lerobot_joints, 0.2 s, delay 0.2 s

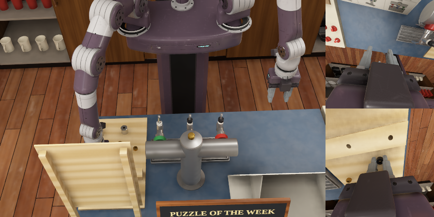R joints 25 72 35 62 -1 11 -24, 404 -346 16, -1 0 -100, 0 -100 0, 19. L joints 23 17 26 114 -1 24 -23, 353 315 317, -1 0 -100, -1 -100 0, 44. Torso joints 838. Base. Camera 1235 -33 1326, -64 -4 -76, 0 100 -5
{"right_j1.pos": 24.6, "right_j2.pos": 72.4, "right_j3.pos": 34.7, "right_j4.pos": 62.0, "right_j5.pos": -0.7, "right_j6.pos": 11.3, "right_j7.pos": -23.8, "right_grip.pos": 21, "left_j1.pos": 23.3, "left_j2.pos": 16.8, "left_j3.pos": 25.7, "left_j4.pos": 114.2, "left_j5.pos": -0.6, "left_j6.pos": 23.5, "left_j7.pos": -23.4, "left_grip.pos": 47, "t1.pos": 837.6, "forward.pos": 0.0, "left.pos": 0.0, "turn_left.pos": 0.0}

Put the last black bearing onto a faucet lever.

{"right_j1.pos": 24.2, "right_j2.pos": 67.1, "right_j3.pos": 36.1, "right_j4.pos": 66.2, "right_j5.pos": -0.8, "right_j6.pos": 11.0, "right_j7.pos": -23.3, "right_grip.pos": 0, "left_j1.pos": 23.3, "left_j2.pos": 16.8, "left_j3.pos": 25.7, "left_j4.pos": 114.2, "left_j5.pos": -0.6, "left_j6.pos": 23.5, "left_j7.pos": -23.5, "left_grip.pos": 47, "t1.pos": 837.6, "forward.pos": 0.0, "left.pos": 0.1, "turn_left.pos": 0.0}
